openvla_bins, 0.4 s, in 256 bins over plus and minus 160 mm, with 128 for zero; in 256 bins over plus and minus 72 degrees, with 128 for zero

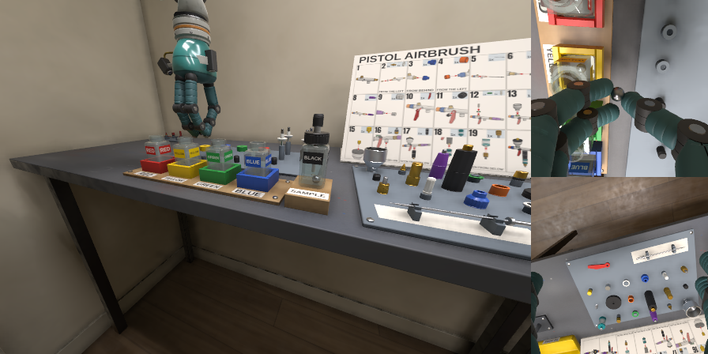R 245 -149 4, 0 94 35, -83 -20 53, 126, tips 0 -75 146, 12 74 147, -12 74 147. L -128 -99 365, 0 94 34, 37 -32 87, 3, tips 0 10 145, 12 -13 147, -12 -7 146. Base. Head 34 20. Camera 121, 0 -94 -35

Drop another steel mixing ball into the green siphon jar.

128 128 128 128 128 128 255 128 128 128 128 128 128 128 128 128 163 137 80 128 128 128 0 128 128 128 128 128 128 128 128 128 128 128 128 128 128
